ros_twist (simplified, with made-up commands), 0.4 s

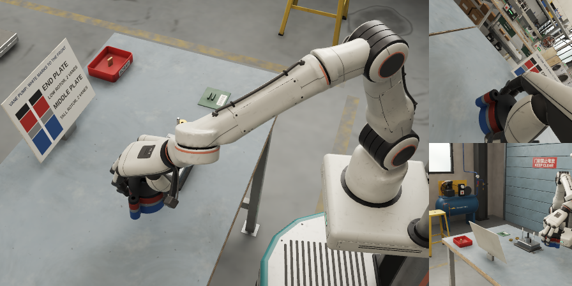R 655 212 108, -5 -20 -98, 96 -26 1, 77, tips 22 17 177, 34 115 178, 9 115 178, -14 60 80, -31 59 73. Base. Camera 479 975 1097, 2 -69 -72, -100 -7 4

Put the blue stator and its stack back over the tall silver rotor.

twist: {linear: {x: -0.006, y: -0.030, z: 0.124}, angular: {x: 0.00, y: 0.00, z: 0.00}}
gripper: {position: 0.062}
thumb: {thumb_x: 0.000, thumb_y: 0.000, thumb_z: 0.000}
index: {index_x: 0.000, index_y: 0.000, index_z: 0.000}
middle: {middle_x: 0.000, middle_y: 0.000, middle_z: 0.000}
ring: {ring_x: 0.000, ring_y: 0.000, ring_z: 0.000}
little: {little_x: 0.000, little_y: 0.000, little_z: 0.000}
cmd_vel: {linear: {x: 0.000, y: 0.000}, angular: {z: 0.000}}
